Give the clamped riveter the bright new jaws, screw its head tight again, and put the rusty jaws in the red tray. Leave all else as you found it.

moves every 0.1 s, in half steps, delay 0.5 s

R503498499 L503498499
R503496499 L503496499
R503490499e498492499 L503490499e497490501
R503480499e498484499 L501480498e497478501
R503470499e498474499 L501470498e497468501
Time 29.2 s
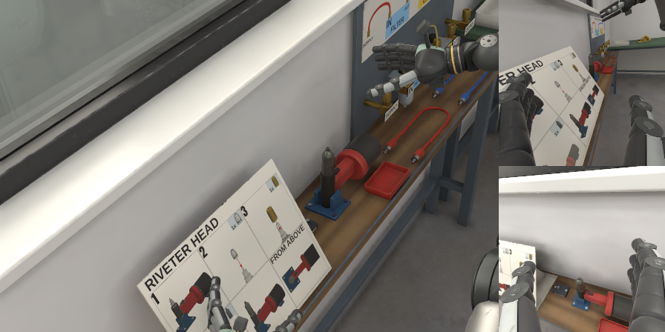C539 R554691553408530526527500596126t500425645i523574647m500574647r477574647e675714555 L483727430525507597594521474126t500576645i523426647m500426647r477426647e535722324

R501462498e500464500 L503462499e499464502
R501454498e499456502 L503454499e499458502
R503448499e497448505 L503446499e497454501
R504448498e498450506 L503448499e497456501
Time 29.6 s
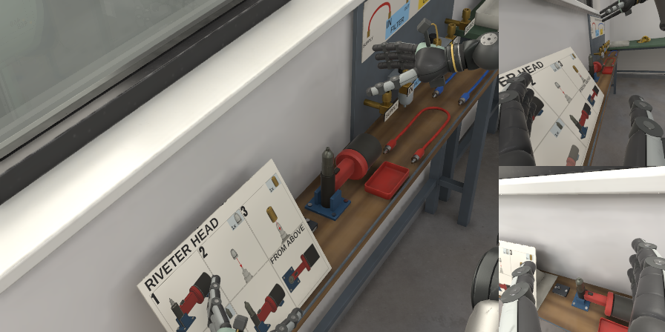C539 R554689553408530526527500596126t500425645i523574647m500574647r477574647e675713555 L483726430525507597594521474126t500576645i523426647m500426647r477426647e535721324

R503450499e498452503 L503450499e497458501
R503454499e499456502 L503454499e497458501
R503460499e499464497 L503460499e497458501
R503456499e498460499 L503456499e497456501
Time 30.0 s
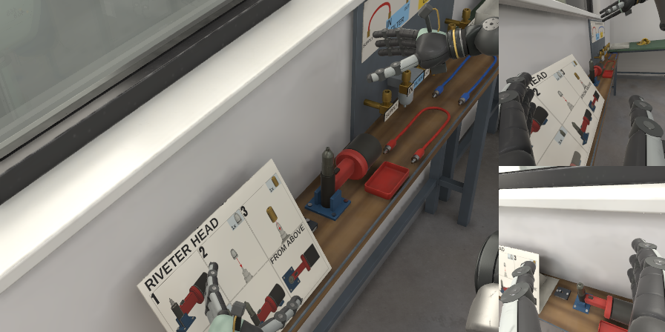C539 R554680553408530526527500596126t500425645i523574647m500574647r477574647e674705555 L483717430525507597594521474126t500576645i523426647m500426647r477426647e535713324

R503454499e499456502 L503452499e497456501
R503458499e500460500 L503456499e497458501
R503458499e500462500 L501458498e499460502
R503458499e498462499 L501460498e499458502
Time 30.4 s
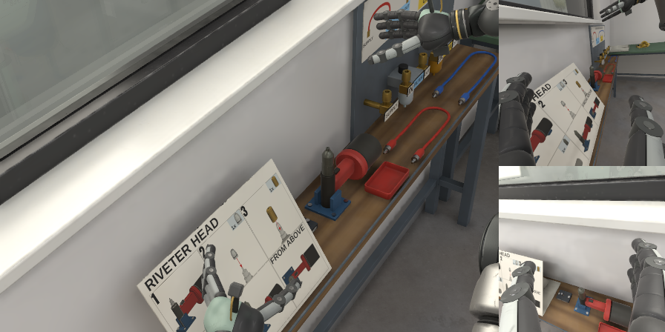C539 R554670553408530525527500596126t500425645i523574647m500574647r477574647e674694556 L483706430525507597594521474126t500576645i523426647m500426647r477426647e535704324

R503458499e498460499 L503458499e499458502
R504456498e500458500 L503456499e498456499
R504456498e499458502 L503456499e498458499
R503460499e498464499 L503460499e499462502
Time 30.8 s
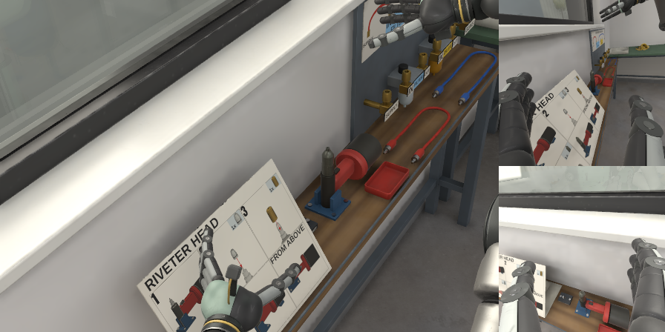C539 R554661553408530525527500596126t500425645i523574647m500574647r477574647e674685556 L483697430525507597594521474126t500576645i523426647m500426647r477426647e535694324

R503458499e498460499 L503458499e499460502
R503458499e498460499 L503456499e497456501
R503458499e498460499 L503456499e497458501
R503458499e498462499 L503458499e499458502
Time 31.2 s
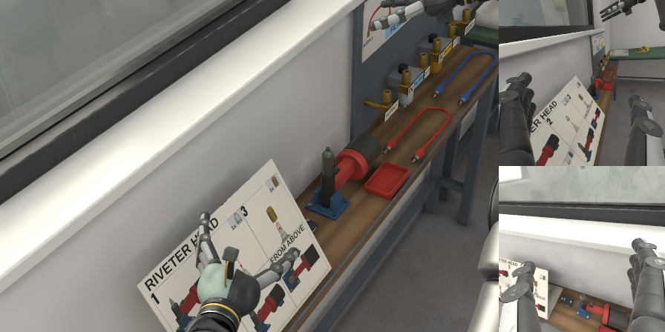C539 R554651553408530525527500596126t500425645i523574647m500574647r477574647e674675556 L483688430525507597594521474126t500576645i523426647m500426647r477426647e535685324

R503456499e500460500 L503458499e499458502
R503456499e500458500 L503456499e498456499
R503460499e498462499 L503458499e498458499
R503466499e501470496 L504466498e499460502
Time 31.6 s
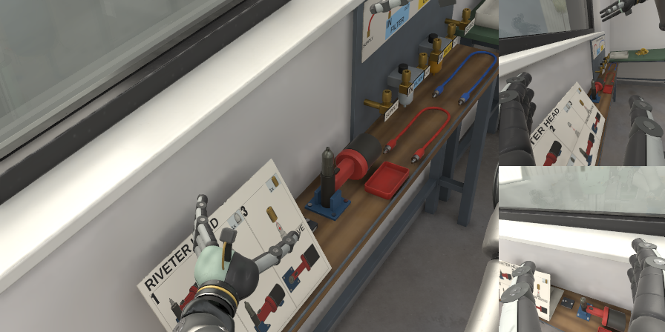C539 R554642553408530525527500596126t500425645i523574647m500574647r477574647e674667556 L483679430525507597594521474126t500576645i523426647m500426647r477426647e535676324

R504476498e500480493 L501476498e499466502
R504486498e501490496 L501486498e497480501
L503494499
hold
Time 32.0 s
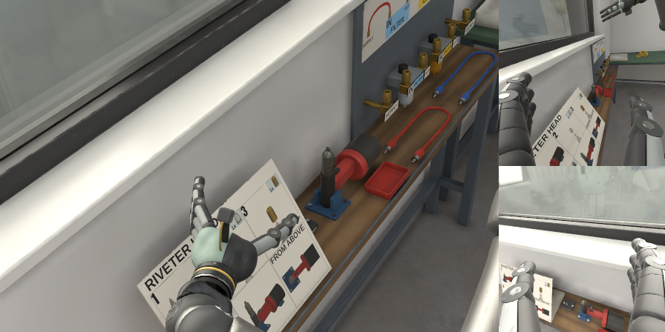C539 R554633553408530525527500596126t500425645i523574647m500574647r477574647e674657556 L483669430525507597594521474126t500576645i523426647m500426647r477426647e535667324

hold
hold
hold
B499497508
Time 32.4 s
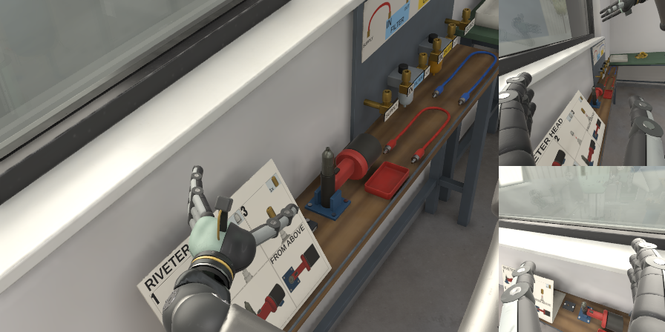C539 R554629553408530525527500596126t500425645i523574647m500574647r477574647e675652555 L483665430525507597594521474126t500576645i523426647m500426647r477426647e535660324

B497490524
B496482542
B495477553
B495476556
B495478551
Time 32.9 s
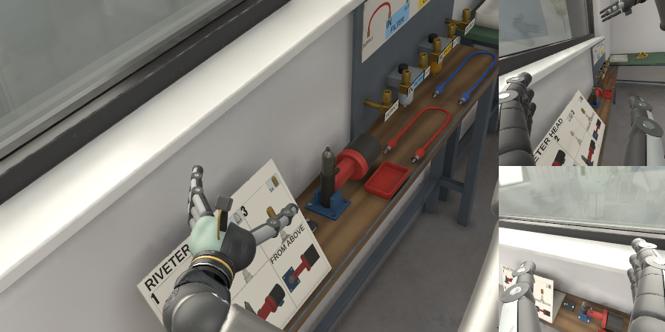C539 R554629553408530525527500596126t500425645i523574647m500574647r477574647e675652555 L483665430524507597594521475126t500576645i523426647m500426647r477426647e535660324

B496483538
B498492520
hold
hold
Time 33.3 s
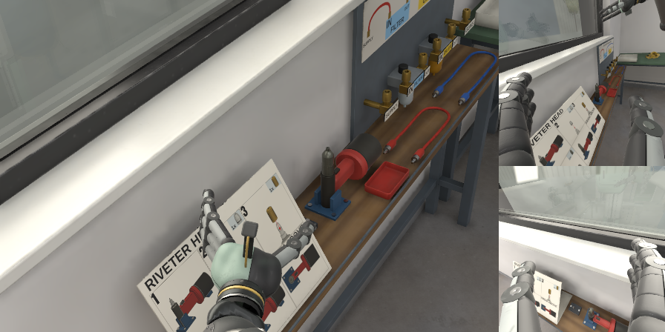C539 R544629548406530513514500599126t500425645i523574647m500574647r477574647e665652564 L490665416512507599597521487126t500576645i523426647m500426647r477426647e552660319

hold
hold
hold
hold
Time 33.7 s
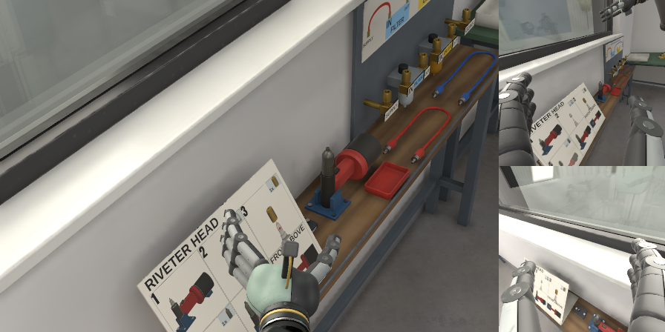C539 R538629544405530504504501600126t500425645i523574647m500574647r477574647e654652573 L497665408502507600598521497126t500576645i523426647m500426647r477426647e570660316

hold
hold
R500498497
R501500499
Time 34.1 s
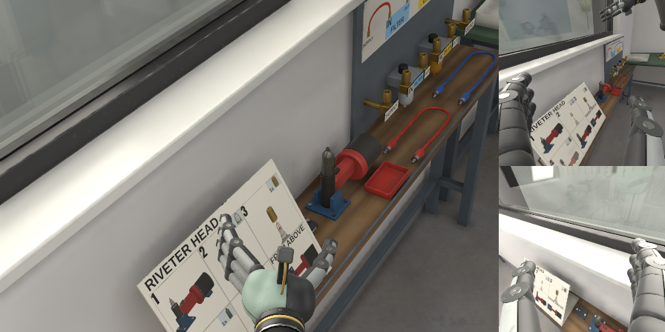C539 R537629543405530504504500600126t500425645i523574647m500574647r477574647e654652572 L495665407502507600598521497126t500576645i523426647m500426647r477426647e570660316

R504518502496504496500t500504500i500496500m500496500r500496500
R504544504489508491500t500507500i500493500m500493500r500493500
R503570506485514487500t500510500i500490500m500490500r500490500
R500592506480518481500t500510500i500490500m500490500r500490500
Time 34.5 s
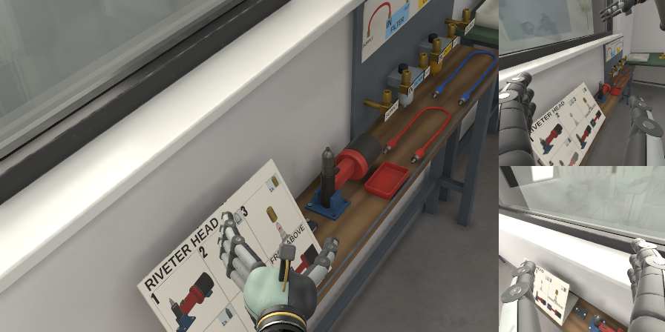C539 R537629543405530504504500600126t500425645i523574647m500574647r477574647e654652572 L496665407502507600598521497126t500576645i523426647m500426647r477426647e570660316

R500600506478520479500t500509500i500490500m500490500r500490500e503492503
R500602506480522478500t500507499i500489499m500489499r500489499e498496504
R501602507481524479500t500506499i500489499m500489499r500489499e483518494
R501602507481524482500t500506500i500489500m500489500r500489500e478530485
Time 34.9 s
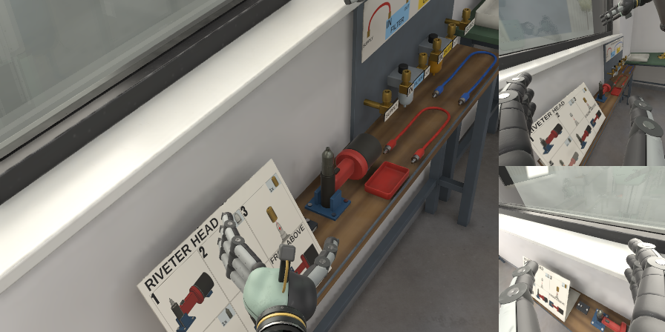C539 R537636544407535506509505599120t500430645i523568647m500568647r477568647e654653572 L496665407502507600598521497126t500576645i523426647m500426647r477426647e570660316

R501606507480526481500t500507499i500490500m500490500r500490500e478520493
R500604506481526479500t500508499i500489500m500489500r500489500e472518496
R500602508484526482500t500509500i500489500m500489500r500489500
R500602506484528482500t500510500i500488500m500488500r500488500
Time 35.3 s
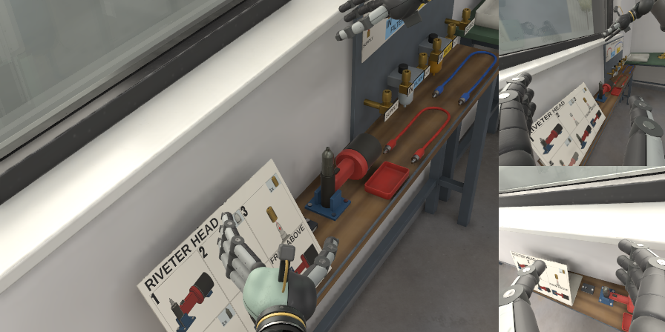C539 R537659545415551514526518595097t500440645i523555647m500555647r477555647e654654572 L496665407502507600598521497126t500576645i523426647m500426647r477426647e570660316

R500604506484530482500t500510500i500495500m500495500r500495500
R500604506487530482500t500510500i500495500m500495500r500495500
R501604507487530482500t500510500i500496500m500496500r500496500
R500602508488530484500t500510500e470544465
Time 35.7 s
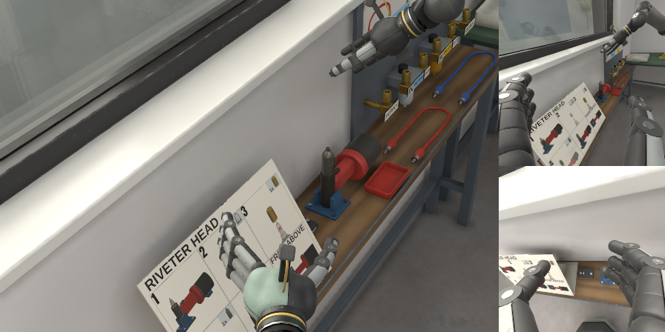C539 R536682547427565521547525585076t500448645i523542646m500542646r477542646e650659569 L496665407502507600598521497126t500576645i523426647m500426647r477426647e570660316

R500592506491528487500t500506500i500496500m500496500r500496500
R501572504492524491500t500501500i500499500m500499500r500499500
R503544503480540505500t500502500
R503516500464568522500t500507499i500497500m500497500r500497500e502544455
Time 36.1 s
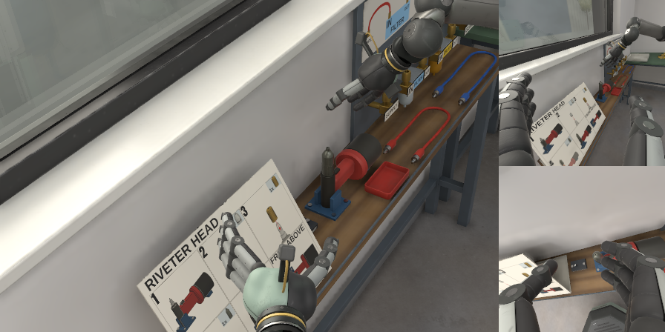C539 R536706548442577528568527569058t500458645i523534646m500534646r477534646e643668564 L496665407502507600598521497126t500576645i523426647m500426647r477426647e570660316

R503500500455586533500t500517496i500492498m500492498r500492498e507562431
R504498502453590535500t500501500i500501500m500501500r500501500
R504498502453592535500t500497501
R503498500453592535500e512546424
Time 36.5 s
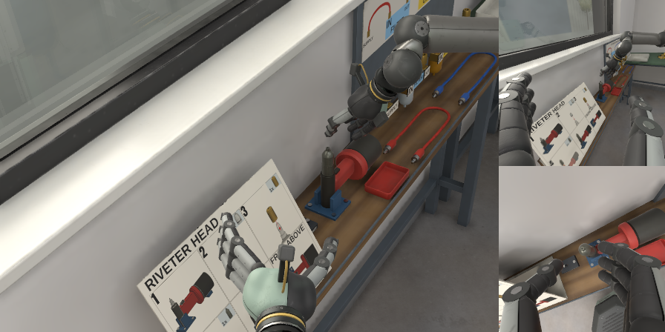C539 R536725550455583532583526549048t500464645i523530647m500530647r477530647e638675557 L496665407502507600598521497126t500576645i523426647m500426647r477426647e570660316

R503498500452590536500
R504496502454590536500
R503496503454590536500
R503498500454590536500
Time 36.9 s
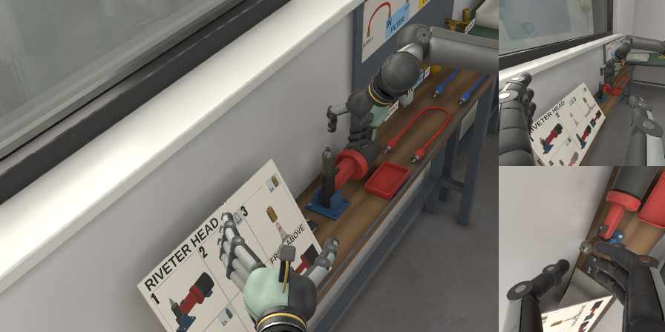C539 R536725550456584532583551479037t500472644i523527646m500527646r477527646e640687544 L496665407502507600598521497126t500576645i523426647m500426647r477426647e570660316

R503498500453590535500
R503498503453588535500
R501498501454590536500
R503498500454592536500
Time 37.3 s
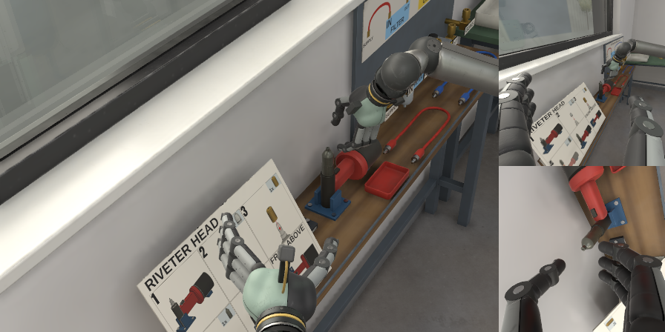C539 R536725549456584532531547417045t500468645i523531646m500531646r477531646e643696528 L496665407502507600598521497126t500576645i523426647m500426647r477426647e570660316

R504498502453592538500
R504498502452590536500
R504498502453590535500
R503500500453590535500
